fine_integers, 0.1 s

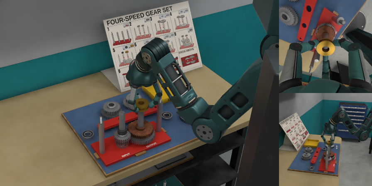R 323 336 172, 0 0 -100, -86 -51 0, 45, tips 0 -30 152, 27 16 152, -27 16 152. Base. Camera -778 336 989, 82 0 -58, 2 -100 2
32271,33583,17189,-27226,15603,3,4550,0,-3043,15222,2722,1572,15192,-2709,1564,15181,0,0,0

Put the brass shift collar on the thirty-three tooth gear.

33571,34540,20078,-27270,15631,7,3056,0,-1258,14566,699,416,14246,-683,407,14250,5,-1,-3
